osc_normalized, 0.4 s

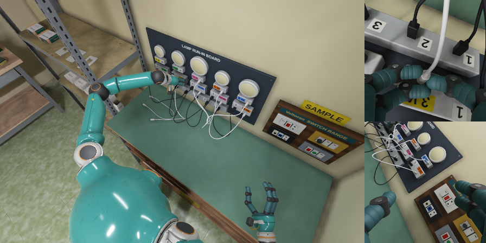R 381 -367 259, 80 60 7, 27 -46 85, 79, tips 0 -48 146, 12 47 147, -12 48 147. L 716 283 201, 69 -3 -72, -20 95 -23, 0, tips 0 10 129, 12 -11 131, -12 0 126. Base. Camera 92 -286 1024, 40 39 -83, 61 -79 -7

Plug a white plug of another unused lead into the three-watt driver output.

[0.000, 0.000, 0.000, 0.000, 0.000, 0.000, -0.26, 0.000, 0.000, 0.000, 0.000, 0.000, 0.000, 0.000, 0.000, 0.000, 0.000, 0.000, 0.000, 0.000, 0.000, 0.000, 0.85, 0.000, 0.058, 0.015, 0.000, -0.061, 0.015, 0.000, -0.042, 0.004, -0.002, 0.000, 0.001]
